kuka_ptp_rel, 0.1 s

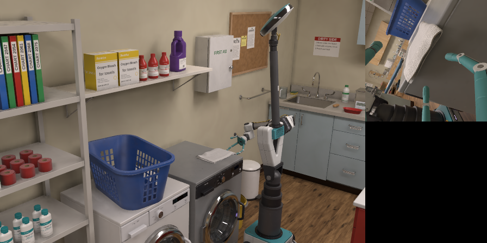R joints 60 73 -70 88 163 -74 76, 492 -240 843, -2 98 -18, 1 -18 -98, 123, tips 0 -101 197, 45 26 205, -44 26 205. Torso joints 258. Base. Camera -1052 2261 1971, 61 -74 -29, -77 -64 1

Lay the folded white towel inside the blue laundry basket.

PTP_REL {A1 -1.43, A2 -0.79, A3 0.99, A4 0.10, A5 0.10, A6 0.60, A7 -0.46}
GRIP(107.5)
SET_thumb({thumb_x 0.0, thumb_y 2.9, thumb_z 0.8})
SET_index({index_x -2.5, index_y -1.5, index_z -0.2})
SET_middle({middle_x 2.6, middle_y -1.7, middle_z -0.2})
